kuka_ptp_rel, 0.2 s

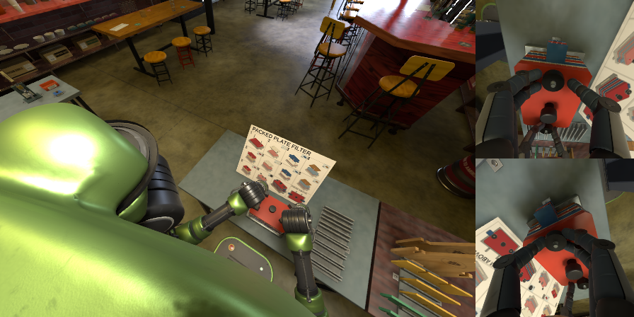R joints -38 -17 127 -32 -84 -121, 358 -68 120, 4 10 -99, -92 39 0, 22, tips 0 -20 144, 12 19 146, -12 19 146. L joints -30 -21 130 -17 -72 -147, 360 82 119, 0 -10 -100, 100 3 0, 39, tips 0 28 145, 12 -28 147, -12 -28 147. Torso joints 708. Base. Camera 91 36 881, 47 29 -84, 53 -85 0

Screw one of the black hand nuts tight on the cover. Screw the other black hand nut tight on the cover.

R: GRIP(7.7)
L: GRIP(40.3)
